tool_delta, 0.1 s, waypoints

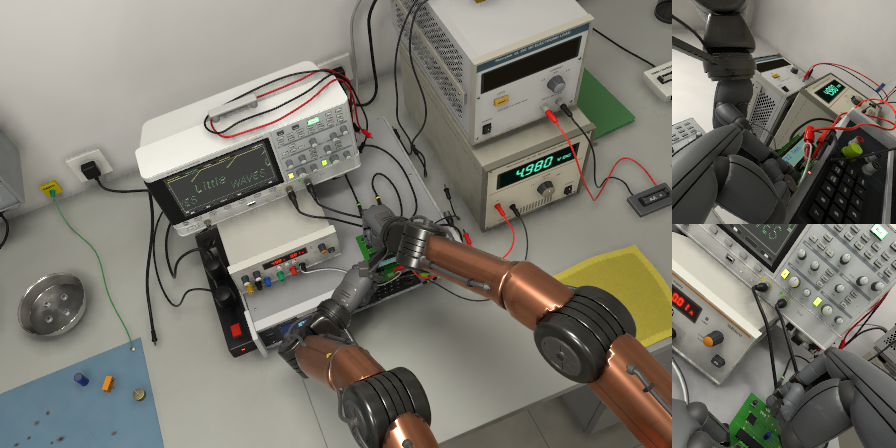R -101 1067 674, -29 95 15, -31 -24 92, 0, tips 18 37 68, 15 39 104, 5 37 62, -9 34 56. L -85 1118 616, 45 65 61, -39 76 -52, 0, tips 18 -37 67, 15 -39 104, 5 -37 62, -8 -34 55. Camera 1229, -13 83 55, 99 15 0

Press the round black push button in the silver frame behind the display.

R496516532499500499501t499500500i500501501m500500500r500499500 L500504503499500500500t500500500i500503498m500501500r500500501
